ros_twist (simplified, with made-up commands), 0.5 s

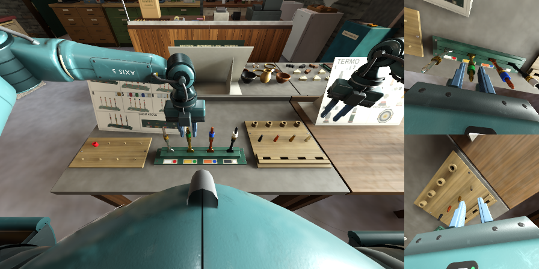R 476 -468 160, 0 0 -100, -50 -86 0, 28. L 407 48 144, 0 -1 -100, 0 -100 1, 30. Base. Head 0 50. Camera 106 0 492, 64 0 -77, 0 -100 0

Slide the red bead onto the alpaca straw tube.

right_twist: {linear: {x: 0.000, y: 0.000, z: 0.000}, angular: {x: 0.00, y: 0.00, z: 0.00}}
right_gripper: {position: 0.028}
left_twist: {linear: {x: 0.000, y: 0.001, z: 0.042}, angular: {x: 0.01, y: 0.00, z: 0.00}}
left_gripper: {position: 0.030}
cmd_vel: {linear: {x: 0.000, y: 0.000}, angular: {z: 0.000}}
head: {pan: 0.00, tilt: 0.00}
